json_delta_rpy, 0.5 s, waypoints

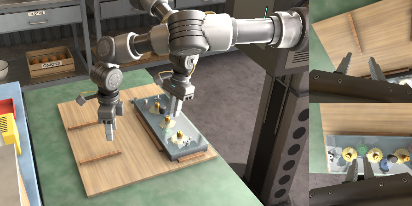R 408 32 119, 15 6 -99, 33 -94 0, 15. L 641 64 112, 0 0 -100, -40 -92 0, 46. Base. Camera 772 912 791, -26 -79 -56, -95 31 0

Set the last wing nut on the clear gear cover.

{"right": {"position": {"x": 51.7, "y": -184.3, "z": -12.2}, "rotation": {"roll": -2.3, "pitch": 5.8, "yaw": -1.8}}, "left": {"position": {"x": -0.4, "y": 0.1, "z": 0.3}}, "base": {"forward": -0.1, "left": 0.0, "turn_left": 0.0}}
